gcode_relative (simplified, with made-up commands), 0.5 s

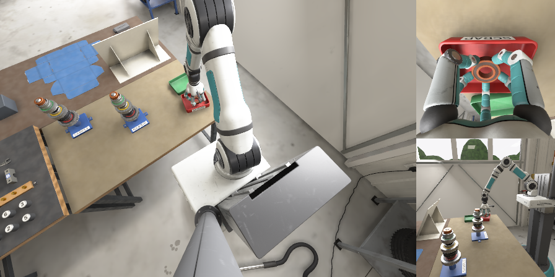R 545 -105 844, 0 0 -100, 92 40 0, 49, tips 0 -31 145, 31 -10 146, 19 27 145, -19 27 146, -31 -10 145. Base. Camera -8 155 1645, 32 -21 -92, -53 -85 0

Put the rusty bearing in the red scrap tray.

G91 G1 X0.0 Y0.2 Z-19.6 A0.0 B0.0 C0.0 S35.7
M100 (thumb) 0.0 -31.5 22.0
M100 (index) 39.6 -13.4 36.5
M100 (middle) 22.8 35.9 37.5
M100 (ring) -24.2 35.5 37.5
M100 (little) -38.6 -14.8 35.5
